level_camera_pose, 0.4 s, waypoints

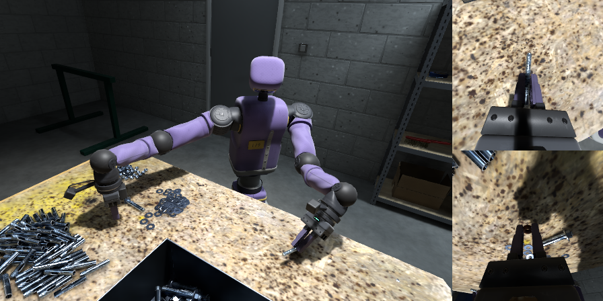R -307 525 570, 1 100 0, -45 0 89, 13. L 210 517 463, -64 68 -36, -47 3 88, 8. Camera 560, 2 47 88, 100 -4 0
R423631393501600500455500589013 L553629366436568464453503588008

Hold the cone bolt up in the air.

R440615394521598496427518566000 L551612375416535458469533589000
